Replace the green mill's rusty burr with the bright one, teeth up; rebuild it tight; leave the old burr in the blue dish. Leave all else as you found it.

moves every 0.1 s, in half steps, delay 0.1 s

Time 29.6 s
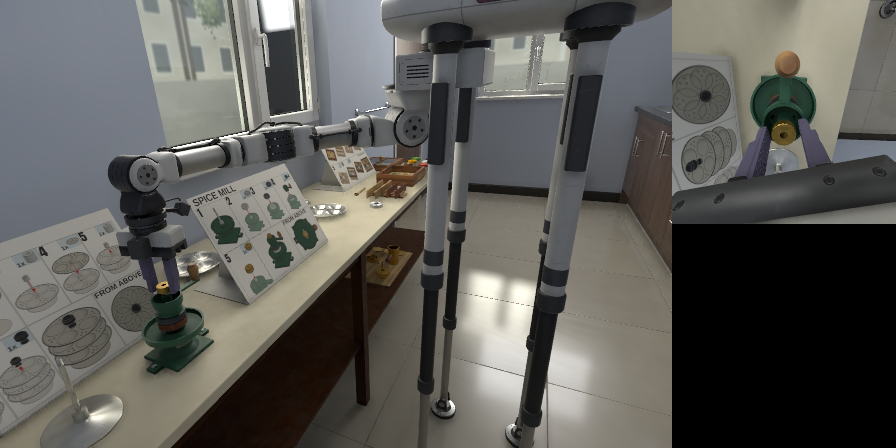C521 R411595409500600500596500472037e461538485

R501500498501614498500e502502501
R500500500502614501500
R500500500502612501500
R500500500500612500500e499502502
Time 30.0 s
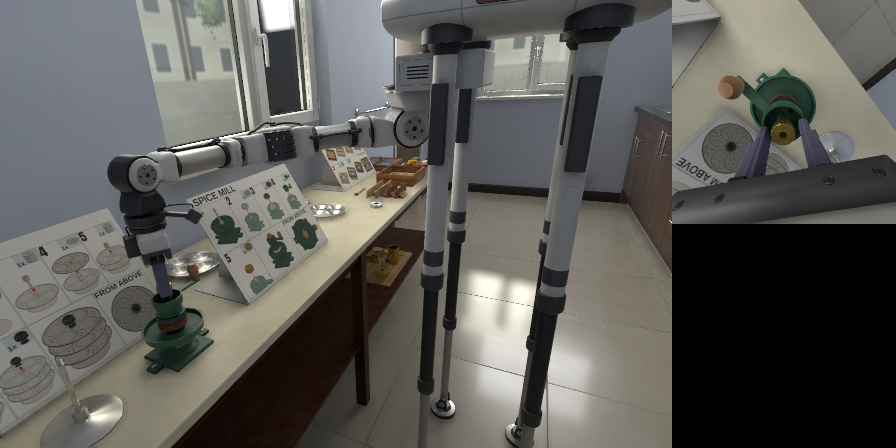C521 R411595409500600500545500411037e461538485

R500500500501614498500
R500500500501614498500e501496498
R500500500500612500500
R499500502500612500500
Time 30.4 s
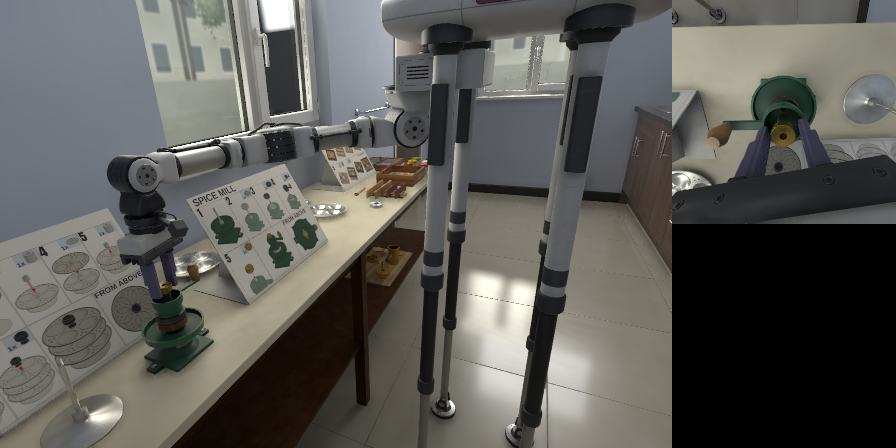C521 R411595409500600500466500406037e461538484

R500500500500612500500
R501500498500614500500e500502500
R500500500500614500500
R500500500501612498500e501496498
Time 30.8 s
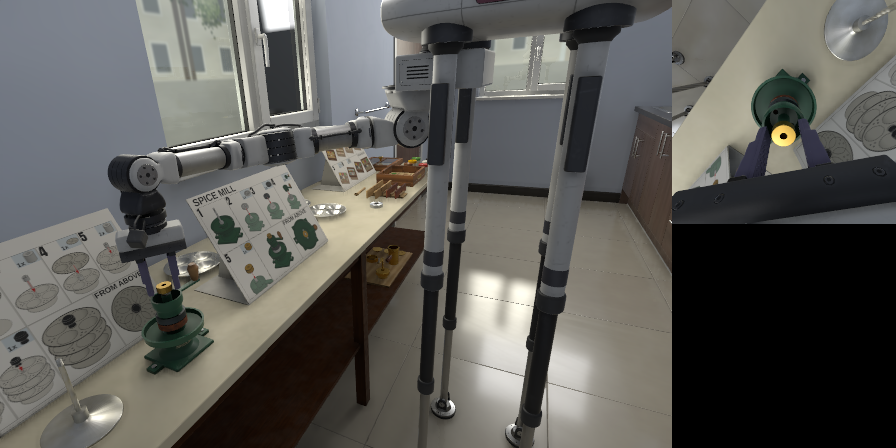C521 R411595409499600500408499461037e461539485

R500502500501604498500
R500500500502568501500
hold
R500500500500504500500
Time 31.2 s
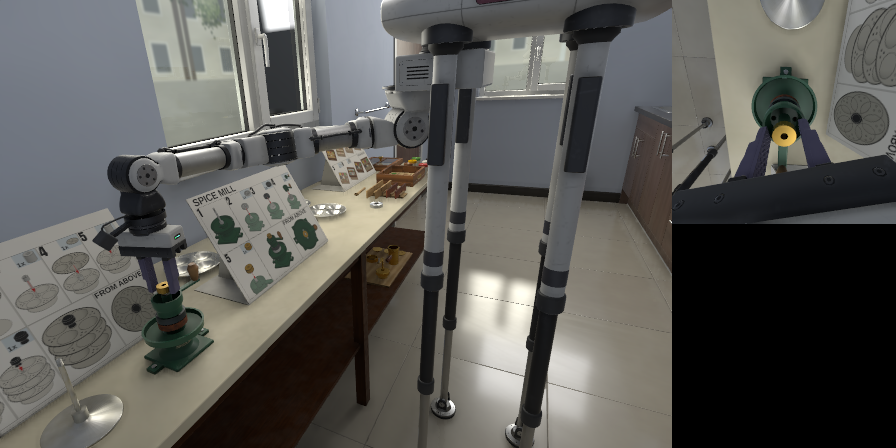C521 R411595409499600500402499520037e461539484

R500500500
R500500500500500500463
hold
hold
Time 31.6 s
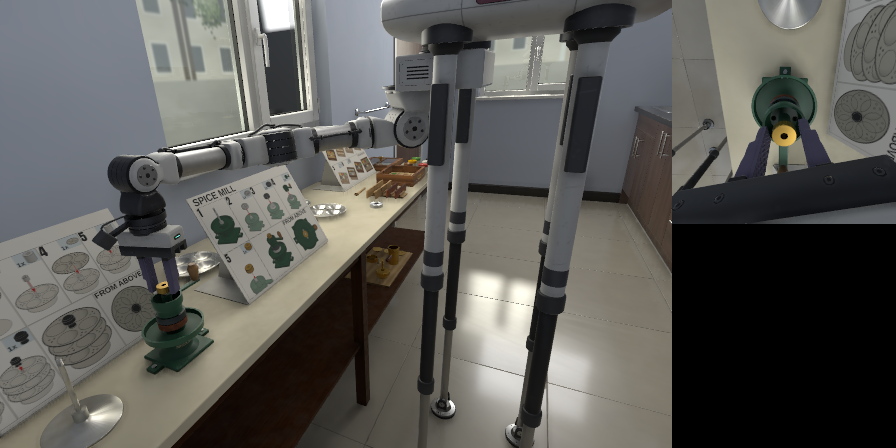C521 R411595409500600500402499520035e461539484

hold
R500500500500492500500
R500500500500454500500
R500500500500414500500
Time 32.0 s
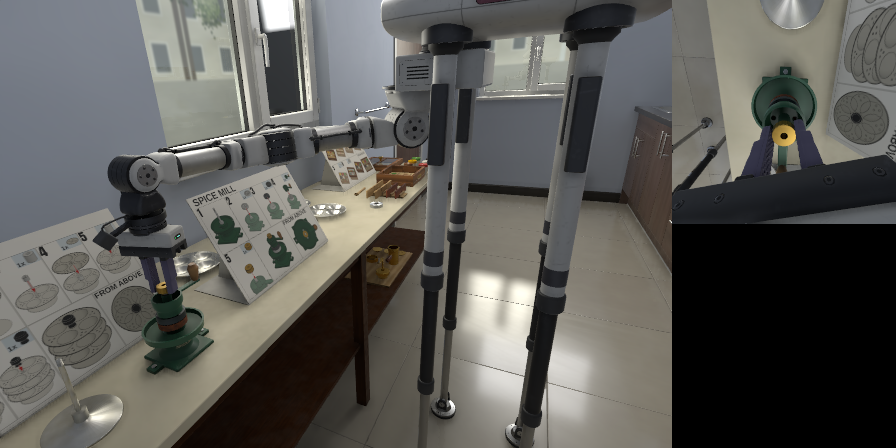C521 R411595409500600500401499515027e461539484

R500500500500392500500e501494503
R500500500498388499500
R500500500498386499500
R500500500500386500500e500494500
